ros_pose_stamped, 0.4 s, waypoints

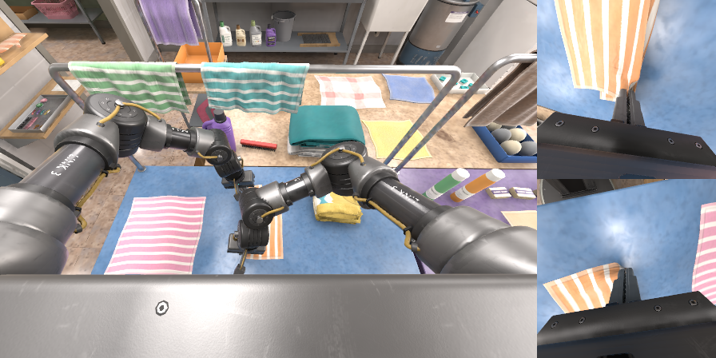R 276 89 902, -1 23 -97, 1 97 23, 2. L 515 91 903, 7 -19 -98, 3 98 -19, 2. Base. Head 0 58. Camera 119 0 1625, 53 0 -85, 0 -100 0
right_pose: {position: {x: 0.2761, y: 0.0885, z: 0.9017}, orientation: {x: -0.004, y: -0.993, z: -0.115, w: 0.007}}
right_gripper: {position: 0.0016}
left_pose: {position: {x: 0.5150, y: 0.0909, z: 0.9026}, orientation: {x: 0.009, y: 0.995, z: -0.094, w: 0.038}}
left_gripper: {position: 0.0023}
base: {forward: 0.0000, left: 0.0000, turn_left: 0.000}
head: {pan: -0.001, tilt: 1.013}

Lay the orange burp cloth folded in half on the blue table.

right_pose: {position: {x: 0.2756, y: 0.1166, z: 0.8886}, orientation: {x: -0.004, y: -0.992, z: -0.122, w: 0.002}}
right_gripper: {position: 0.0037}
left_pose: {position: {x: 0.5152, y: 0.1195, z: 0.8894}, orientation: {x: 0.009, y: 0.996, z: -0.087, w: 0.031}}
left_gripper: {position: 0.0046}
